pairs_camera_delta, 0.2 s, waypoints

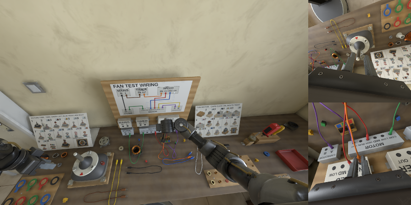R 64 194 795, -5 27 96, -100 5 -7, 11. L -469 277 459, 9 61 79, -91 -27 31, 28. Base. Camera 864, 0 -75 -67

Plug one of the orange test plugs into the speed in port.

R: position x=+4 y=-1 z=+2 rotation rx=+0.1 ry=+0.1 rz=-0.2 grip=-11 | L: position x=-1 y=+1 z=+0 | base forward=+0 left=+0 turn_left=+0.0
